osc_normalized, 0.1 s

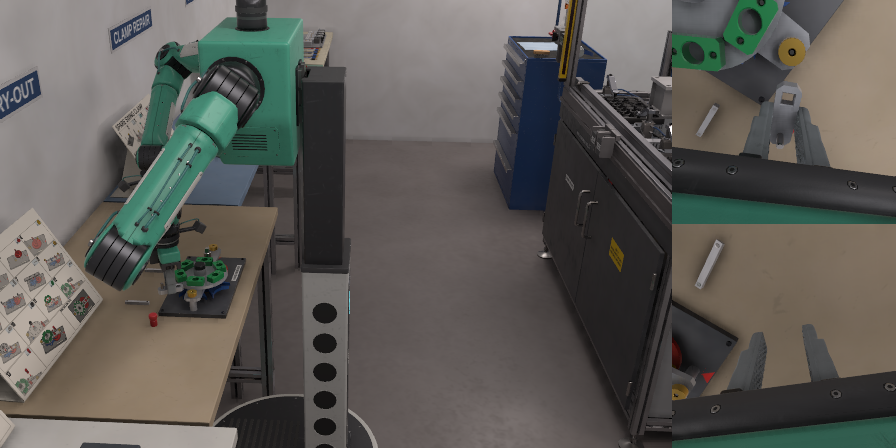R 385 -177 101, 0 0 -100, 72 -69 0, 35. L 262 164 95, 0 0 -100, -43 90 0, 21. Base. Camera -230 1693 1009, 4 -90 -43, -100 -5 1

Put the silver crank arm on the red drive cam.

[0.000, 0.000, 0.000, 0.000, 0.000, 0.000, 0.36, -0.011, -0.046, 0.020, 0.002, 0.000, -0.118, 1.00, 0.000, 0.000, 0.000]
